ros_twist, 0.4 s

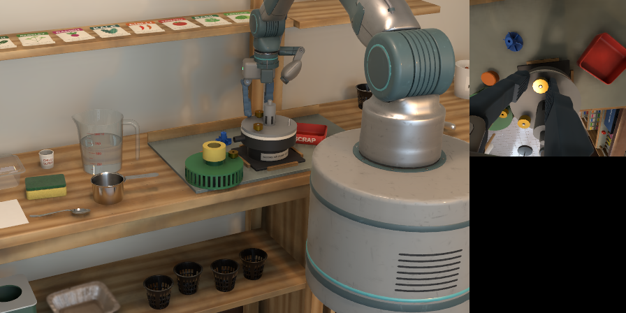R 694 132 116, 0 0 -100, -9 -100 0, 33. Base. Camera -1252 515 867, 90 -14 -41, -15 -99 2

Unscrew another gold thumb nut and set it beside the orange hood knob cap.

twist: {linear: {x: -0.026, y: 0.007, z: -0.001}, angular: {x: 0.01, y: 0.00, z: -2.03}}
gripper: {position: 0.033}
cmd_vel: {linear: {x: 0.000, y: 0.000}, angular: {z: 0.000}}
